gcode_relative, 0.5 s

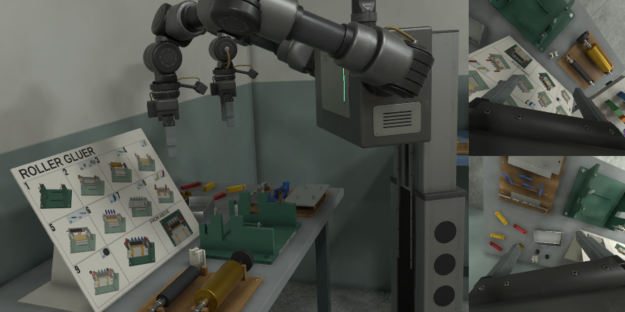R 388 -245 291, 0 0 -100, 0 100 0, 110. L 571 103 288, 0 0 -100, 0 100 0, 110. Base. Camera 594 1344 527, -13 -97 -21, -99 15 -7

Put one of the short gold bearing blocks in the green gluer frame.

T1 G91 G1 X1.0 Y0.9 Z0.2
T2 G91 G1 X-0.9 Y1.4 Z-0.3
M100 (base) 15.4 -0.3 -2.2
